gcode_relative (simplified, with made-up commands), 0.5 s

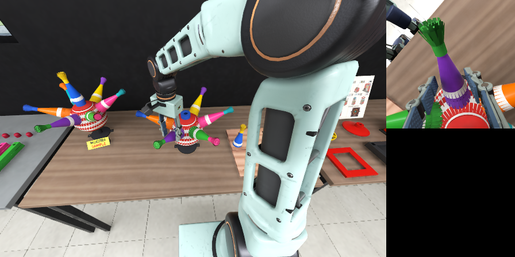R 413 191 214, -3 2 -100, 52 86 0, 55. Base. Camera 1 129 661, 70 -5 -71, -7 -100 0

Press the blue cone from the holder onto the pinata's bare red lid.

G91 G1 X2.1 Y-2.6 Z22.7 A0.6 B0.3 C-0.5 S57.7
